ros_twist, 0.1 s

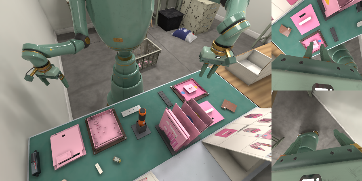R 463 -293 91, 0 0 -100, 0 -100 0, 110. L 401 475 229, 7 -1 -100, -12 -99 0, 24. Camera 860 218 637, -61 -9 -79, -15 99 1

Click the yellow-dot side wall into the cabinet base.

right_twist: {linear: {x: 0.001, y: 0.000, z: 0.000}, angular: {x: 0.00, y: 0.00, z: 0.00}}
right_gripper: {position: 0.110}
left_twist: {linear: {x: 0.202, y: -0.027, z: 0.016}, angular: {x: -0.03, y: -0.09, z: 1.16}}
left_gripper: {position: 0.024}
